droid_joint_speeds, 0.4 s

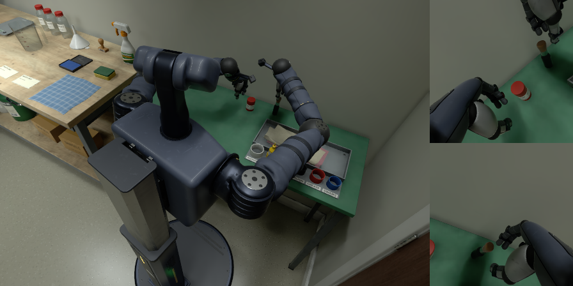R joints 84 9 -76 65 -132 80 -121, 697 -14 133, -1 0 -100, 100 -7 -1, 35, tips 15 22 124, 23 71 125, 7 72 125, -10 40 66, -21 40 59. L joints 78 39 -75 103 48 -84 66, 599 151 112, 0 0 -100, -100 -9 0, 26, tips 15 -26 124, 23 -67 126, 6 -67 125, -10 -40 66, -21 -39 59. Torso joints 670. Base. Camera -247 -343 867, 53 39 -75, 62 -78 3

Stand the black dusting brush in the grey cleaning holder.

[0.03, -0.17, 0.00, -0.32, 0.01, -0.10, -0.08, 0.64, 0.000, 0.000, 0.000, 0.000, 0.000, 0.000, 0.000, 0.000, 0.000, 0.000, 0.000, 0.000, 0.000, 0.000, 0.000, 0.00, 0.00, 0.00, 0.00, 0.00, 0.00, 0.00, 0.73, 0.000, 0.000, 0.000, 0.000, 0.000, 0.000, 0.000, 0.000, 0.000, 0.000, 0.000, 0.000, 0.000, 0.000, 0.000, 0.000, 0.000, 0.000, 0.000]
